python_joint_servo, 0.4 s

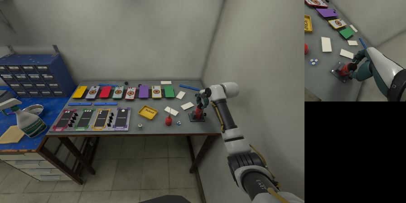R joints 28 32 85 33 -73 -3, 569 -437 126, 4 0 -100, 100 0 4, 30, tips 15 24 124, 23 69 125, 6 69 125, -10 40 67, -21 39 60. Torso joints 375. Base. Head -13 42. Camera 84 -23 682, 71 -16 -69, -22 -98 0
arm.servo_j([0.489, 0.560, 1.480, 0.576, -1.276, -0.055])
arm.gripper.move(0.030)
arm.move_thumb(0.015, 0.024, 0.124)
arm.move_index(0.023, 0.069, 0.125)
arm.move_middle(0.006, 0.069, 0.125)
arm.move_ring(-0.010, 0.040, 0.067)
arm.move_little(-0.021, 0.039, 0.060)
torso.move(0.375)
base.move(0.000, 0.000, 0.000)
head.move(-0.222, 0.733)

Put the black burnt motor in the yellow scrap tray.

arm.gripper.move(0.019)
arm.move_thumb(0.015, 0.029, 0.124)
arm.move_index(0.023, 0.063, 0.125)
arm.move_middle(0.006, 0.062, 0.125)
arm.move_little(-0.021, 0.039, 0.059)
